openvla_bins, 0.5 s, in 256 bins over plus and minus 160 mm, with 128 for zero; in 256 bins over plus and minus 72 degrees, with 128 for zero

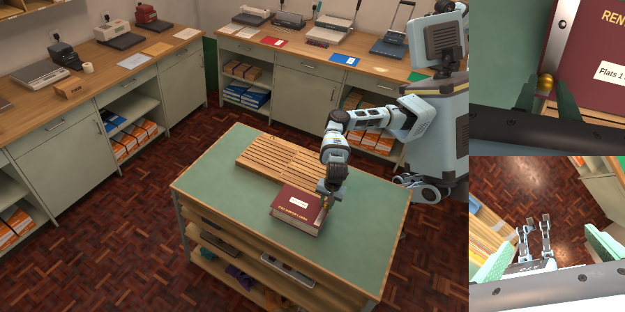R 1071 -611 1700, 0 73 69, 90 -31 32, 110. L 400 211 1332, 1 73 68, -86 -34 38, 30. Base. Camera 1166, 0 -72 -69

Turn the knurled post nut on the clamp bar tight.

128 128 128 128 128 128 255 128 128 128 128 51 56 69 128 128 128
